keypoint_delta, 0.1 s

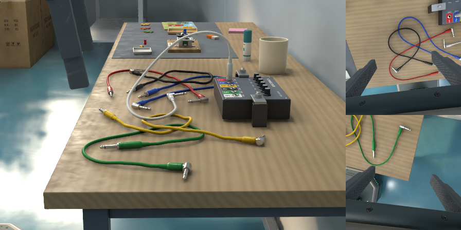R -126 153 755, 14 98 17, 8 16 -98, 128. L 47 86 1460, 0 100 0, 2 0 -100, 128. Camera 351, 0 30 96, 100 0 0

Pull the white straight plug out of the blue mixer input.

R495524480502482519525504527 L500500500500500500500500500
